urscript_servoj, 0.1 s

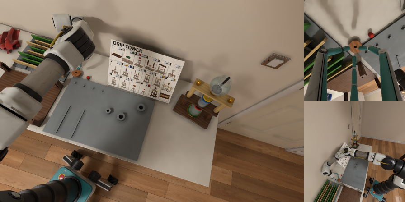R joints 41 84 -77 56 -62 68 14, 335 -665 68, -6 24 -97, -60 77 22, 33, tips 0 -23 199, 20 11 200, -20 11 199. Torso joints 448. Base. Camera -304 -368 1001, 11 -37 -92, -85 -52 10
servoj([0.7164, 1.4673, -1.3517, 0.9785, -1.0802, 1.1895, 0.2503])
rq_move(206)
set_thumb([0.000, -0.023, 0.199])
set_index([0.020, 0.011, 0.200])
set_middle([-0.020, 0.011, 0.199])
set_torso([0.448])
set_base([0.000, 0.000, 0.0000])

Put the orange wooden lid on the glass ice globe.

servoj([0.7121, 1.4721, -1.3529, 0.9814, -1.0752, 1.1866, 0.2462])
set_thumb([0.000, -0.022, 0.199])
set_middle([-0.020, 0.012, 0.200])
set_base([0.000, 0.000, 0.0001])
